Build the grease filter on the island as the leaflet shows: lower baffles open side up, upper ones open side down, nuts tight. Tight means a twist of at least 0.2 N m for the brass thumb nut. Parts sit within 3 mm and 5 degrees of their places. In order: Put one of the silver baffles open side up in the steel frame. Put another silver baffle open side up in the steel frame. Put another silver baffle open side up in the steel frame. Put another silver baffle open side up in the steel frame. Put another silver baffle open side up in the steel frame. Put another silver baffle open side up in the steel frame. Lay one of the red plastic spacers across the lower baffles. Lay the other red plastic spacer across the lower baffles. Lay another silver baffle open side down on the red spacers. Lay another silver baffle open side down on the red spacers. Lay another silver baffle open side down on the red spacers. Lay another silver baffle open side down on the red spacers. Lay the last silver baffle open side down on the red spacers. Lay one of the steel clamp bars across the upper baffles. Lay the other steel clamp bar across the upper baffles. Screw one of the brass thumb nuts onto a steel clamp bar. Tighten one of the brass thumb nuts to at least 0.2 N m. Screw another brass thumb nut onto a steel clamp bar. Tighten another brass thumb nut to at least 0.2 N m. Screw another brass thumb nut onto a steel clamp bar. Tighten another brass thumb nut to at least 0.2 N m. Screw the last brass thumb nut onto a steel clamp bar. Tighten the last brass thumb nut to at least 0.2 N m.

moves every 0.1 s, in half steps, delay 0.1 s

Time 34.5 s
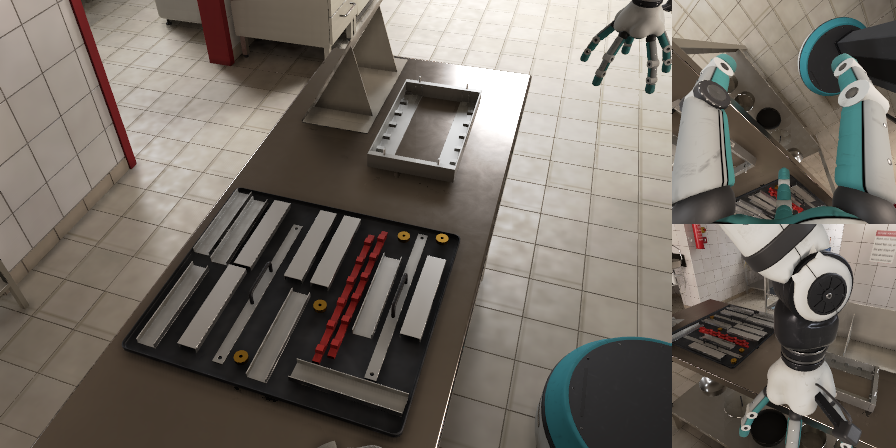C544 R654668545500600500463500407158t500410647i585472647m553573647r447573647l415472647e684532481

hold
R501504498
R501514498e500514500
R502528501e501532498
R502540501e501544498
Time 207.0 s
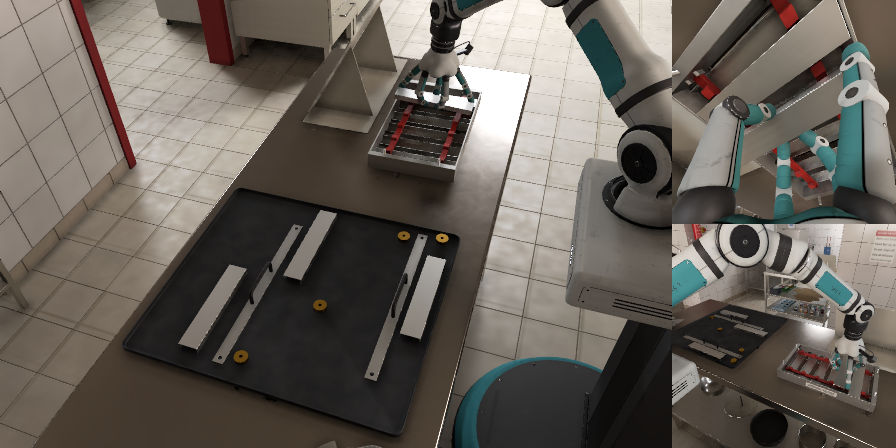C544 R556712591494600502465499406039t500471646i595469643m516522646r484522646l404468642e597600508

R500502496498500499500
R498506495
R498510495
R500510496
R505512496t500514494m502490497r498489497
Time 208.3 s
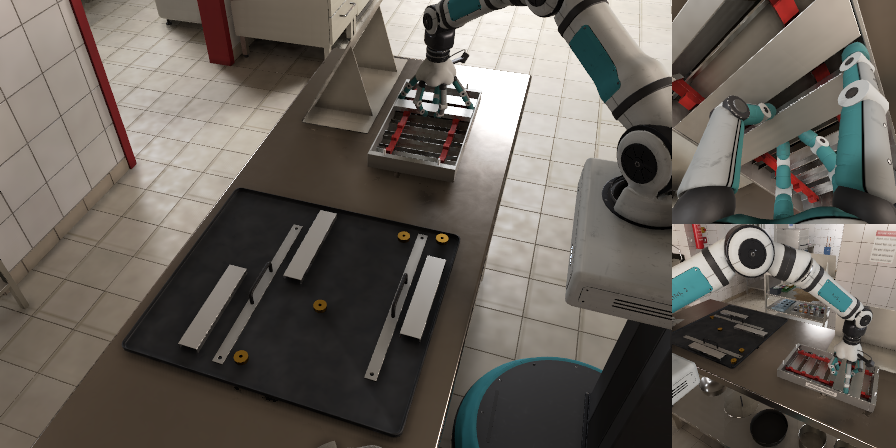C544 R556719590499600499465498406040t500471646i595469643m516522646r483521646l404468642e594605511

Rt500507497m501495499r500495498
Rt500499500m500499500r500499500
Rm500501500r499500500
Rm501501500r499501500
Rt500500499r499501500
Rt500499500m502501500r499501500
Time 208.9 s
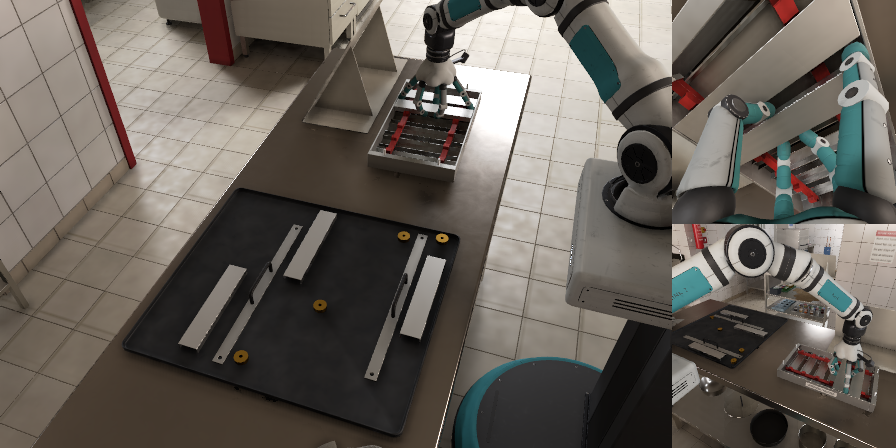C544 R556719590499600499465499406043t500469647i595469643m516524646r483523647l404468642e594605511

Rt500497500m503502500r497502500
Rt500496500
Rm501501500r498501500
hold
R501494498t500497501
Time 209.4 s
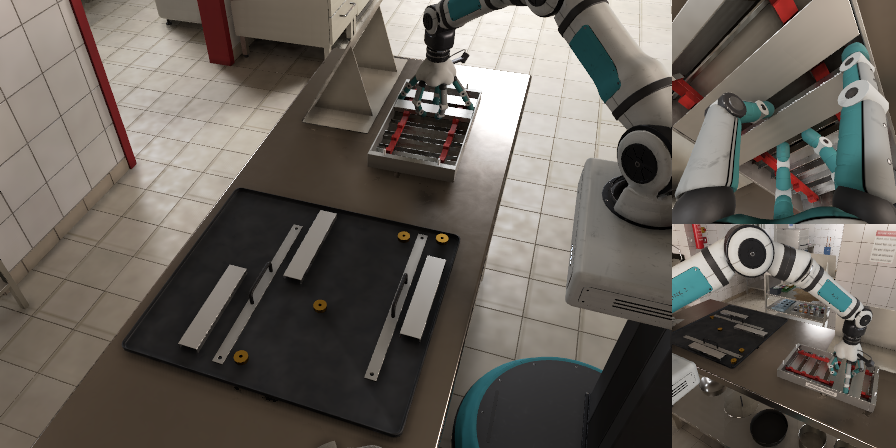C544 R556719590499600499465499406049t500467646i595469643m519525646r480525647l404468642e594605511

R501488498
R501474498t500498501i518494486m500501500r501501500l483495487
R502458496t500501500i514495489l486496490
R497450492500502500500t500502500
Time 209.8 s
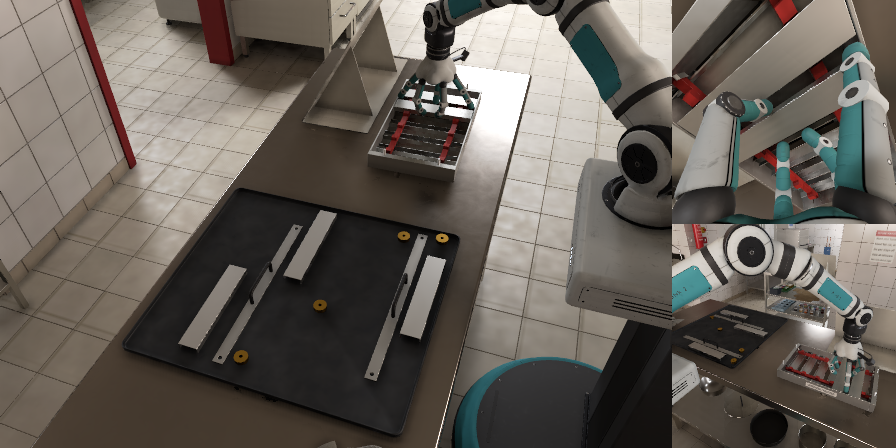C544 R556716590499600499465499406050t500465647i598468641m519525646r480525647l401468641e594604510

R492454485500506500500t500502500i506498494r500501500l494498495
R482468470498510499500i505499496
R471482456500516500500l497499497
R459492440501522498500l498499498
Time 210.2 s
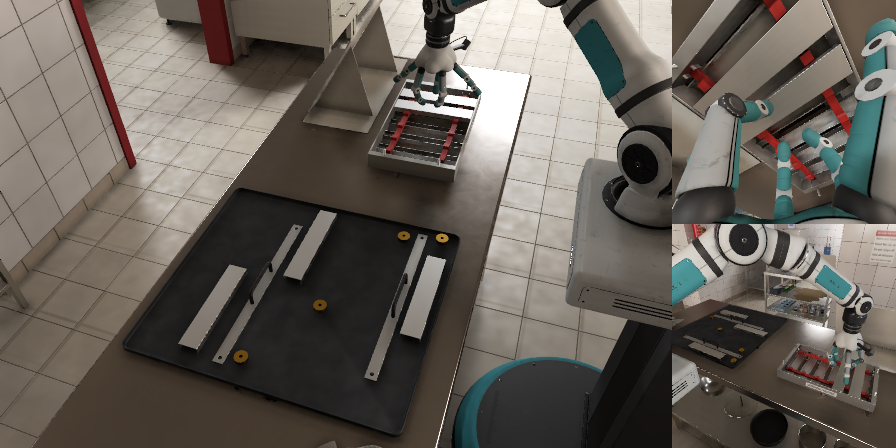C544 R553707586500600498460498408050t500467647i613463629m519526646r481526647l389464631e594597505

R451496425500528500500
R444498417500532500500
R442498413500532500500
R440498412500532500500
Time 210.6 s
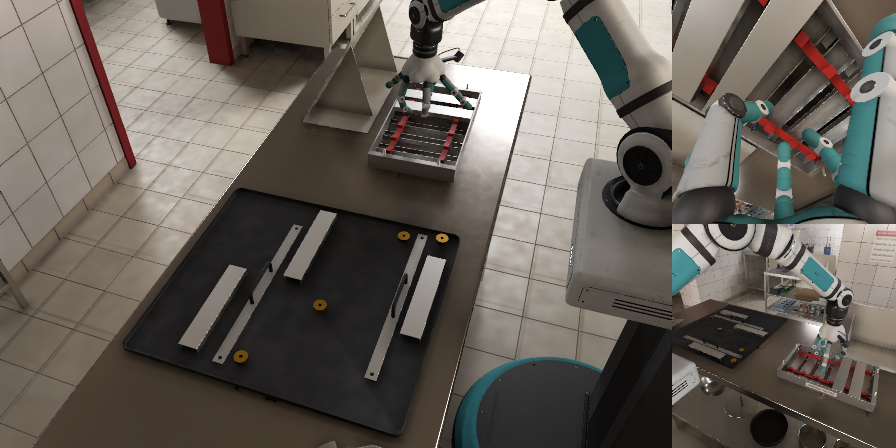C544 R542707570500600499441499419050t500467647i613463629m519526646r481527647l388463630e589590496

R440498412500534500500
R442496413500534500500
R442496413499534502500
R442498413499534502500
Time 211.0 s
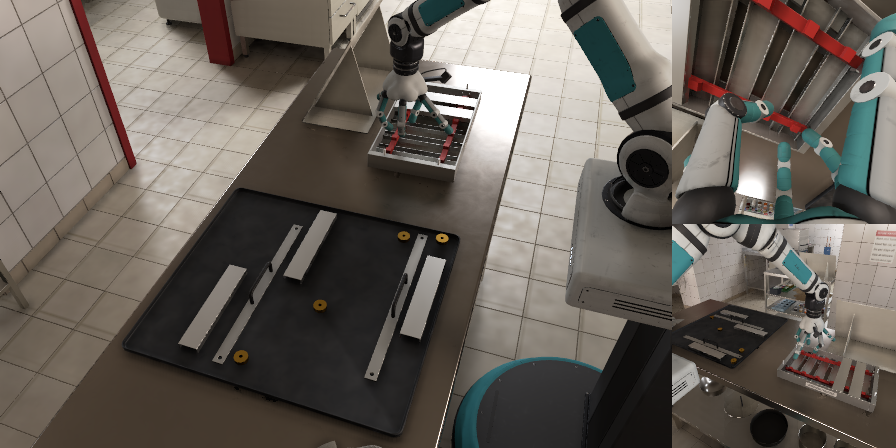C544 R529707552500600500423500436050t500467647i613463629m519526646r481527647l387463629e584586487

R442498413500532500500
R442498413498532499500
R442498413497534501500
R442498413499534502500
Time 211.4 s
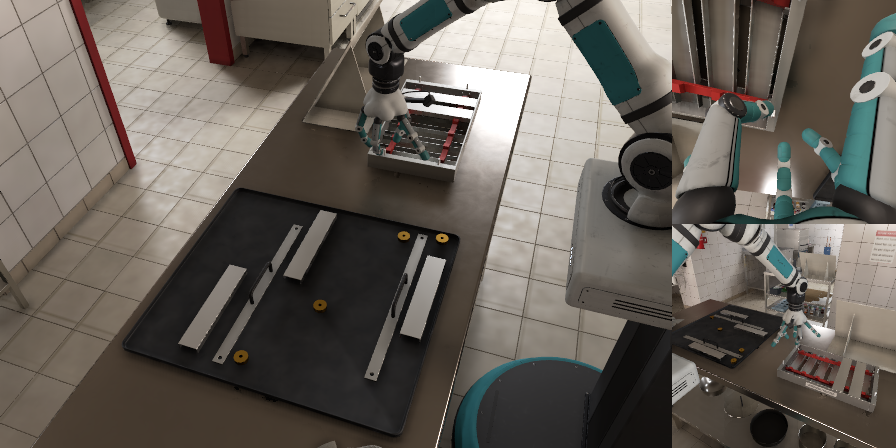C544 R516707533500600500410500457050t500467647i613463629m519526646r481527647l387463629e579584479

R442498413500534500500
R441498415500534500500
R442498416499532502500
R443498414499532502500
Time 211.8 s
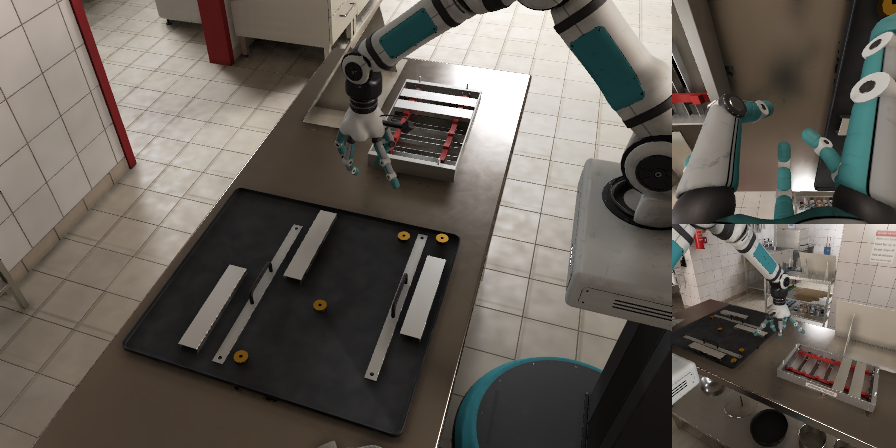C544 R505707516500600500402500479050t500467647i613463629m519526646r481527647l387463629e575584473

R443498414500534500500
R441500415500534500500
R441500415497534501500
R444504417497532501500
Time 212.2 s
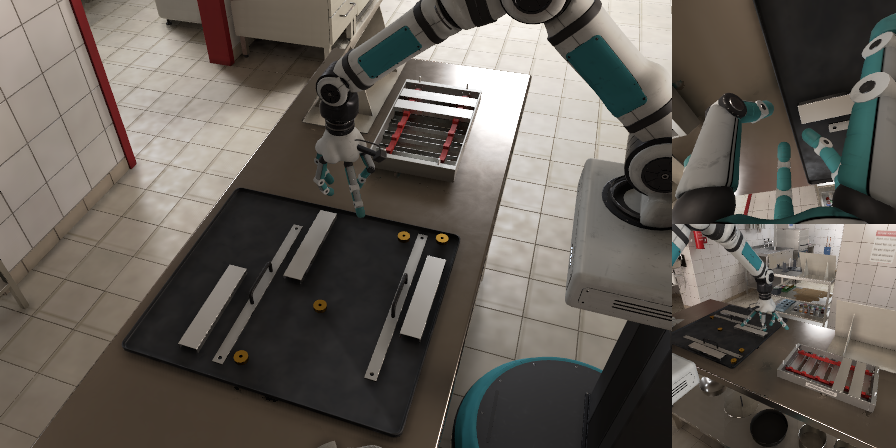C544 R490707495500600501400500507050t500467647i613463629m519526646r481527647l387463629e567586463

R445510419499532502500
R450518427500528500500
R458524438500524500500
R471522456499518502500
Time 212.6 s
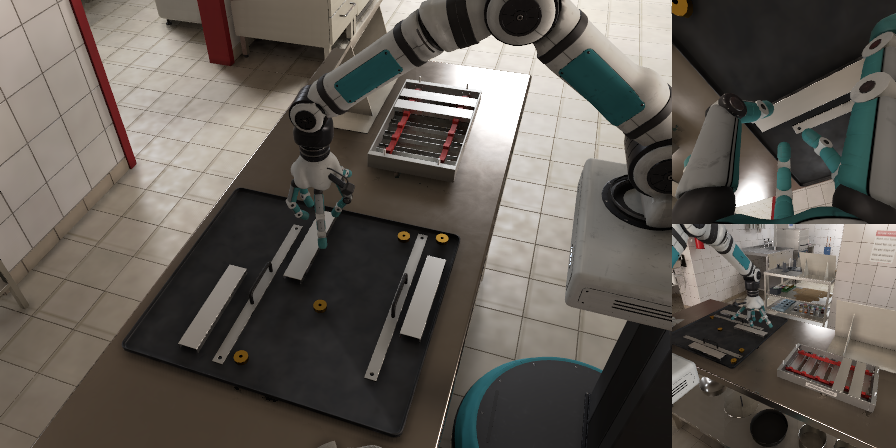C544 R479710478501600500404501529050t500467647i613463629m519526646r481527647l387463629e560592457

R483514473499512502500
R491504486499506502500
hold
hold
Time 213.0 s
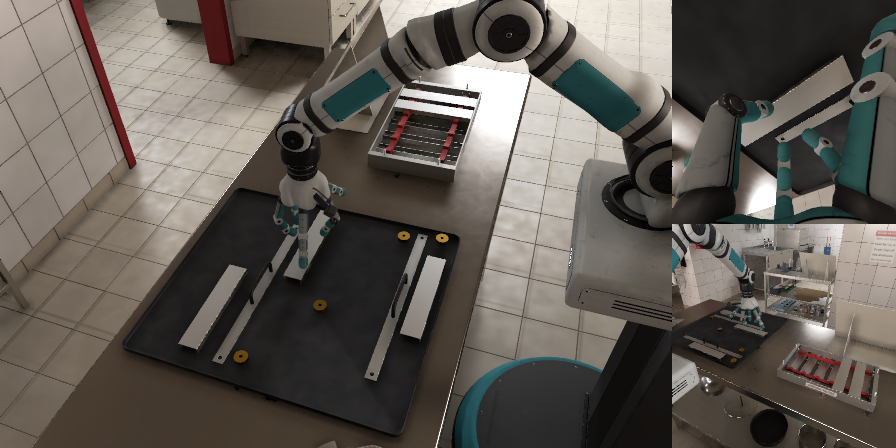C544 R475713473500600500407500536050t500467647i613463629m519526646r481527647l387463629e558594455

hold
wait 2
R504498505
hold
hold
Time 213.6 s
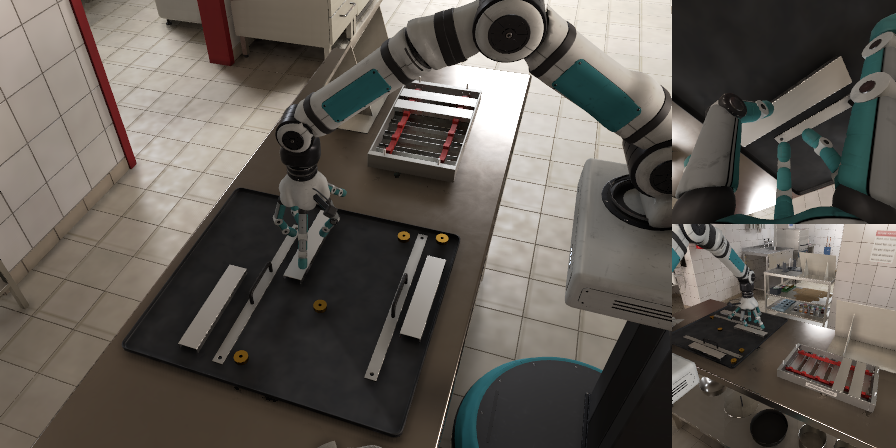C544 R475713473500600500407500536050t500467647i613463629m519526646r481527647l387463629e558594455

hold
R504510502
R504522502
R504528500
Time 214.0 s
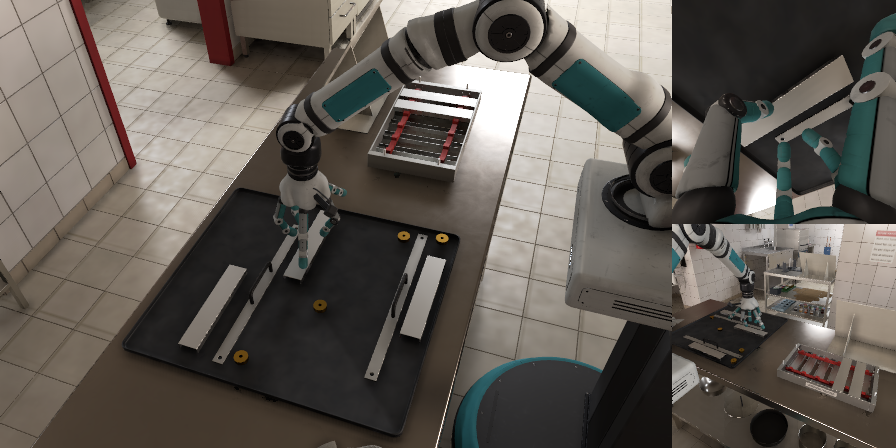C544 R475715473500600500407500536050t500467647i613463629m519526646r481527647l387463629e557595455

R503528499
R503526499
R504520502
R504518502
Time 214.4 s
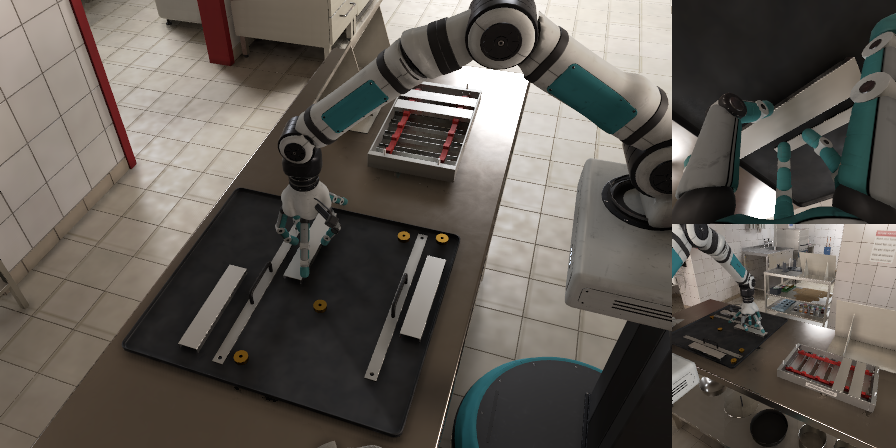C544 R475721473500600500407500536050t500467647i613463629m519526646r481527647l387463629e555598456

R504516502
R502512501
R502506501
R502502501
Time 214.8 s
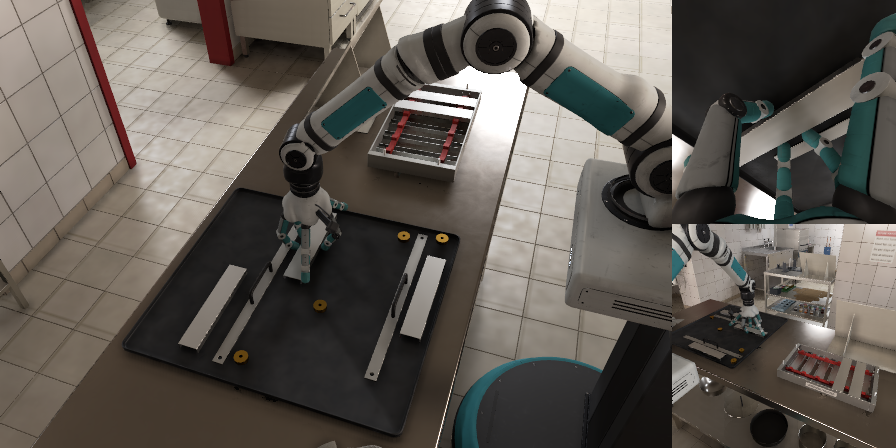C544 R475725473500600500407500536050t500467647i613463629m519526646r481527647l387463629e554599456

hold
Rt500502500m499499500r501498500
Rt500505500m498497500r503496500
Rr503496500
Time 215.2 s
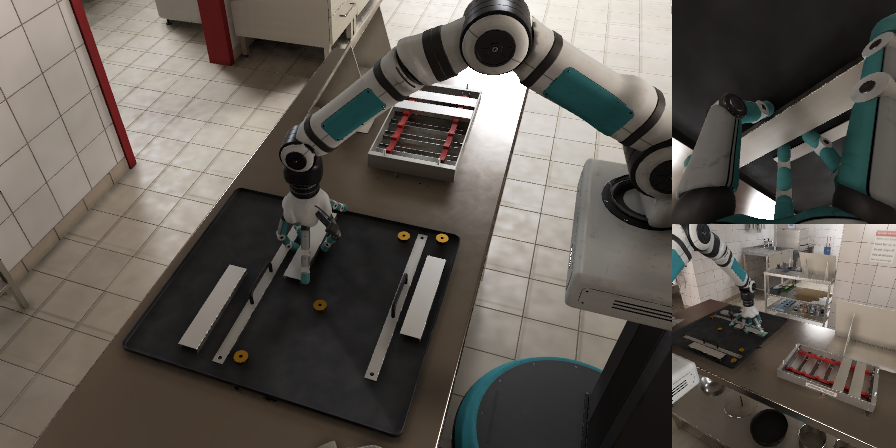C544 R475725473500600500407500536048t500468647i613463629m519526646r481526647l387463629e554600456

Rt500505500m498496500r503496500
Rt500500499m497496500r500499500
Rt500503498m499498499r502497498
Rt500509496i497501502m496495497r505493496l502501502
Rt500514494i494502505m495492495r507490495l506502505
Rt500514495i494502505l507503506
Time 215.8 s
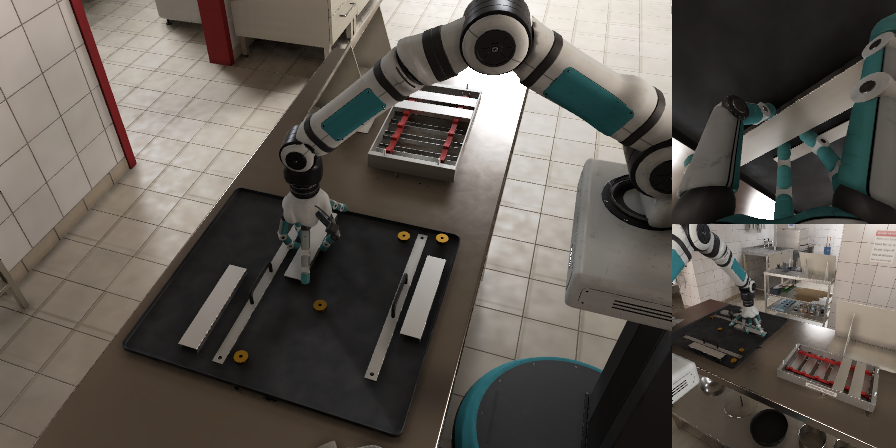C544 R475725473500600500407500536041t500470646i612464630m517523646r484523646l387463629e554600456

Ri494502505m496492496r505490496l506502505
Ri494502505r504490496l506502505
Rt500513494i494502505l506502505
Ri494502504m496491497l506502504
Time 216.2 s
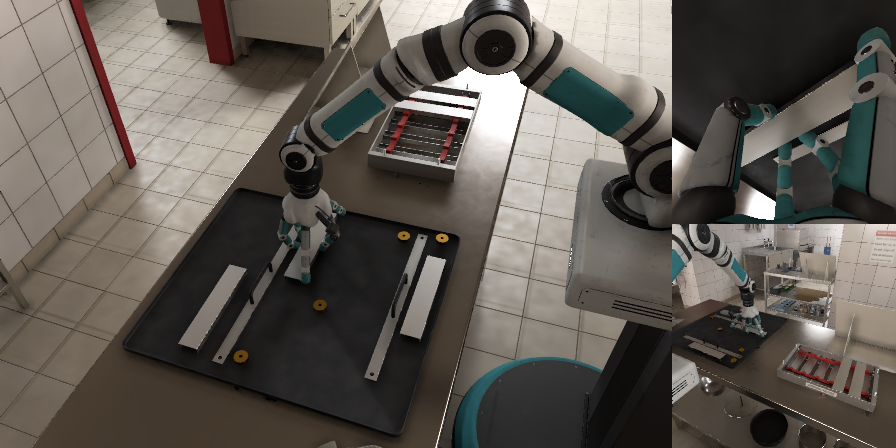C544 R475725473500600500407500536039t500472646i604466637m515523646r485523646l396466637e554600456

R502496501i494502504m497491497l505501503
R502490501i494502504r503489496
R502478501i494502504m497491496l505501503
R504462500
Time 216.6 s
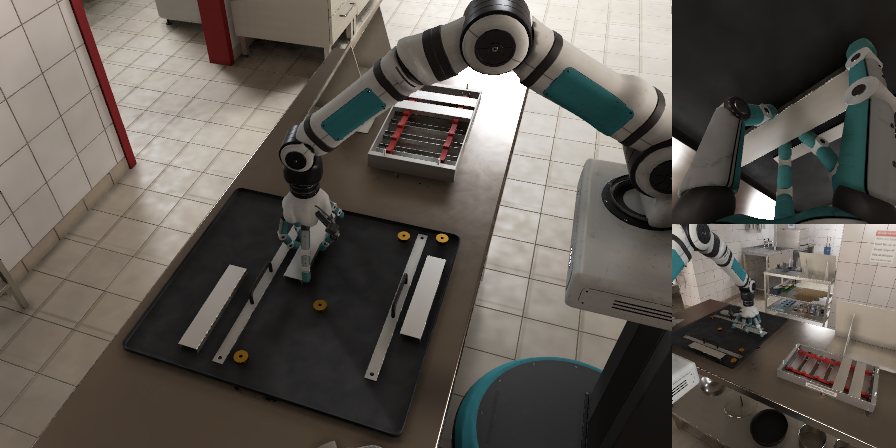C544 R475724473500600500407500536040t500472646i597469641m516523646r485523646l402468641e555599456

R504446502i497501501l505502503
R508438506500498500500
R513436514500494500500
R522448527500488500500i496501502m498491496l502501501
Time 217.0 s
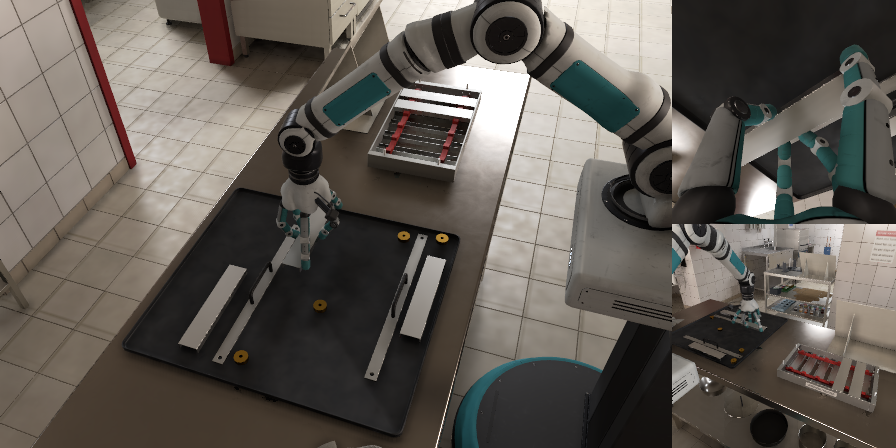C544 R475714473500600500407500536039t500472646i593470643m515523646r485523646l406469643e558594455

R531462543500482500500
R546480563501474498500
R556490574501468498500
R562498580501464498500
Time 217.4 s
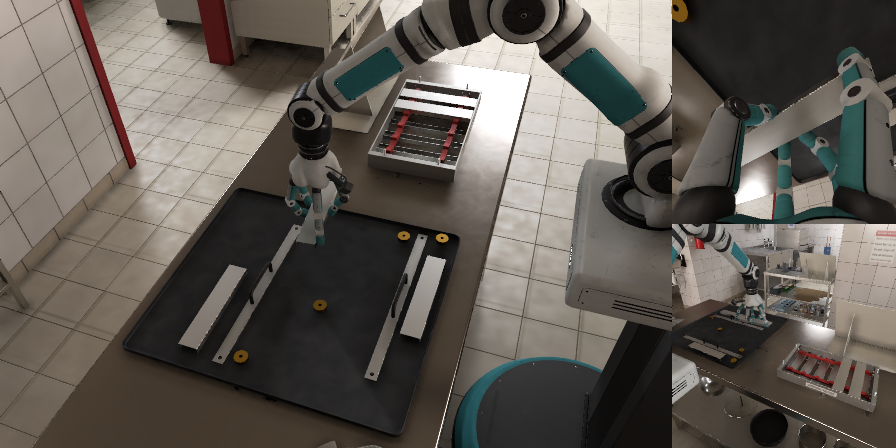C544 R483706484500600501402500520040t500472646i590470645m515523646r485523646l407469644e566587460

R565498583502464501500m498490497r502489496l502501501
R566498586502464501500
R566498586503464499500
R564498585503462499500
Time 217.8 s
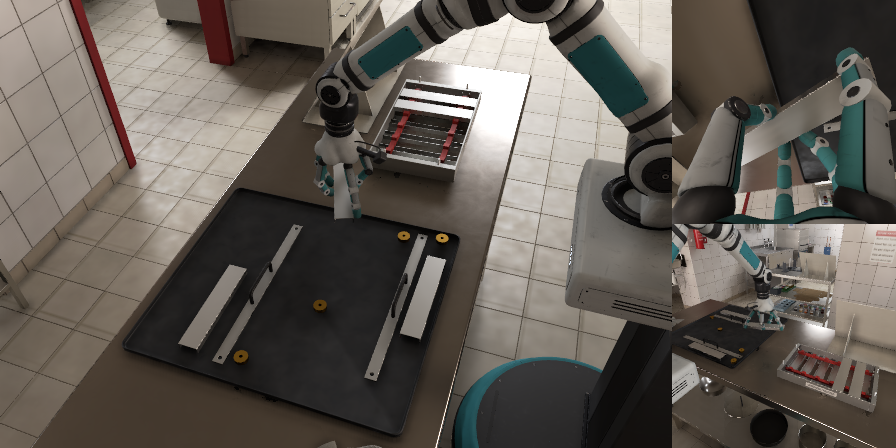C544 R497706503499600501400500492040t500472646i590470645m515523646r484523646l408469644e572583467

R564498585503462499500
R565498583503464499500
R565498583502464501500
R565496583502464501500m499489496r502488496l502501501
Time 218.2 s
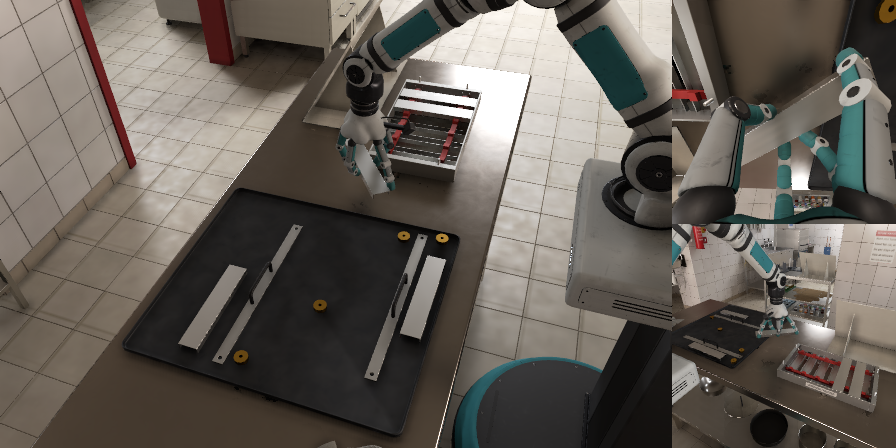C544 R510706521499600502406500465040t500472646i590470645m515523646r484523646l408469644e579582475

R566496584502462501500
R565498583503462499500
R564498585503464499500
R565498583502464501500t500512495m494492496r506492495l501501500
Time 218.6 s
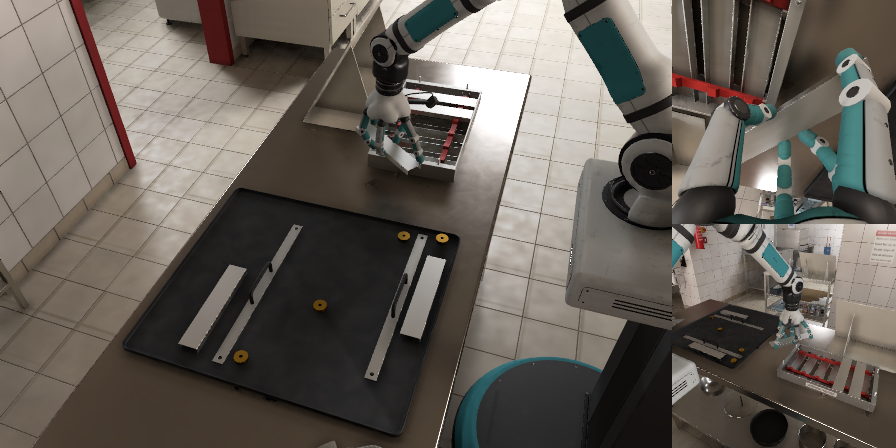C544 R524706539498600503420500441028t500479643i590470645m516517644r485516644l410470645e585582482

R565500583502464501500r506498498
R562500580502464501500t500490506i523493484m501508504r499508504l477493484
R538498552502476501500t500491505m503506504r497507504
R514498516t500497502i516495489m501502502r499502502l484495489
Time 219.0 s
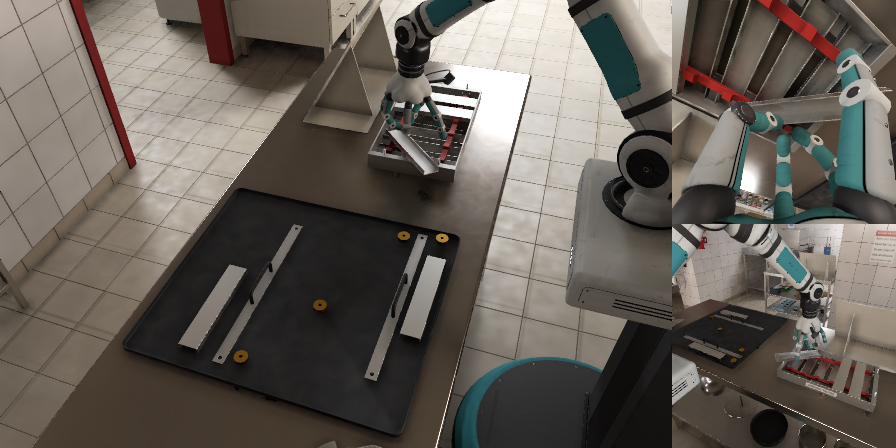C544 R536706557496600502438499422024t500480644i600467639m512517644r489515644l400467639e590584490

Rt500498502i508498493m501502502r498503502l492498494
R501498498500500500500t500497501i503499497m502502501r497503501l497499497
R501498494498508499500t500492501m504506501r495506501
R501502485496518500500t500491500m505508500r494508500
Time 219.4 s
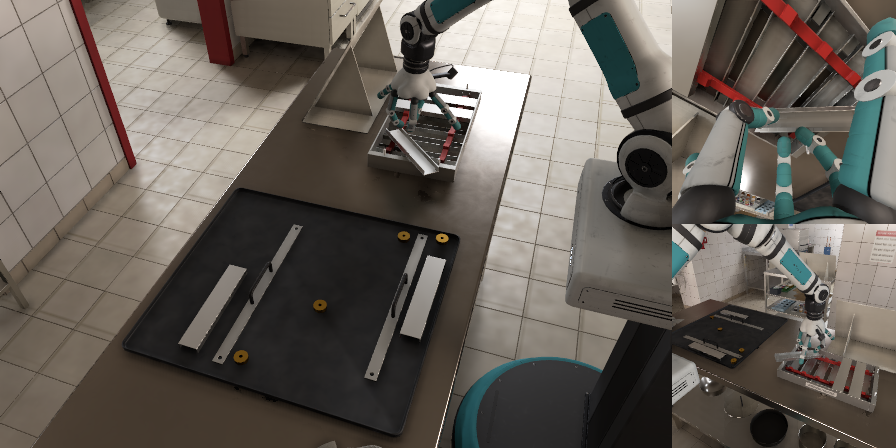C544 R537706558496600502438499421033t500475646i612464630m514520646r486520646l388464630e590584490

R500506478496522500500
R500506478496524498500m503504500
R500504478495524497500
R500506478494524499500
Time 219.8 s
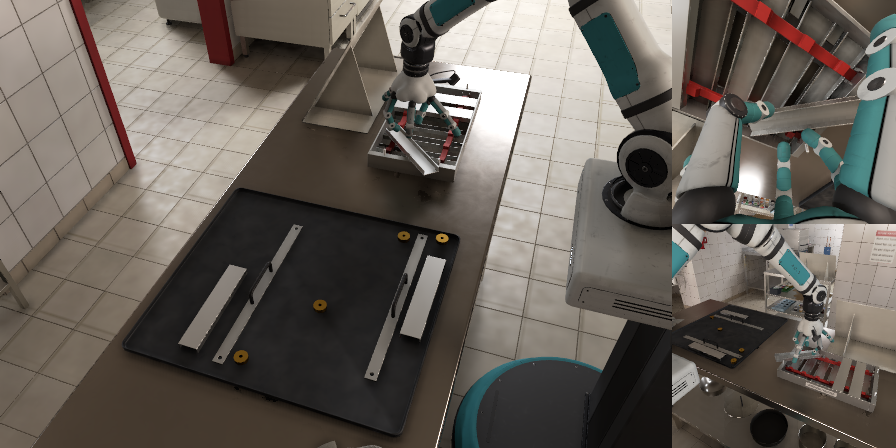C544 R537708553497600500426498433049t500468646i613463629m519527646r481526646l387463629e589584489

R500506478496524500500
R499506479496524500500
R499504479494524499500
R500506478494526499500
